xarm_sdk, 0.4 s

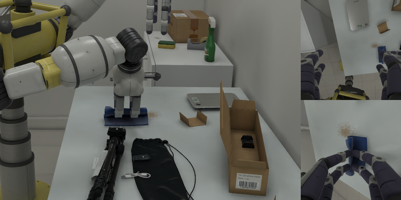R 659 -150 59, -27 44 -86, 44 -74 -52, 0, tips 29 -11 235, 29 15 235, -29 13 235, -29 -14 235. L 649 188 324, 0 0 -100, 30 -95 0, 202, tips 29 117 235, 29 -117 235, -29 -117 235, -29 117 235. Camera 1399 -1693 724, -36 87 -35, 92 39 3
right.set_servo_cartesian([659.3, -150.2, 59.4, -149.0, 0.2, 30.8])
right.set_gripper_position(2)
right.move_thumb(29.4, -10.6, 235.1)
right.move_index(29.5, 15.4, 234.7)
right.move_middle(-29.5, 13.1, 234.6)
right.move_ring(-29.5, -13.5, 235.3)
left.set_servo_cartesian([649.1, 187.8, 323.6, 179.9, -0.1, 17.7])
left.set_gripper_position(850)
left.move_thumb(29.5, 116.8, 234.6)
left.move_index(29.5, -116.6, 234.6)
left.move_middle(-29.5, -116.7, 234.6)
left.move_ring(-29.5, 116.8, 234.5)

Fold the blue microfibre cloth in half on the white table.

right.set_servo_cartesian([664.8, -160.2, 46.7, -140.3, 0.3, 30.3])
right.move_thumb(29.4, 15.1, 222.3)
right.move_index(29.5, -21.1, 216.3)
right.move_middle(-29.5, -22.9, 216.3)
right.move_ring(-29.5, 22.7, 216.3)
left.set_servo_cartesian([648.4, 187.9, 323.3, 179.9, 0.0, 17.7])
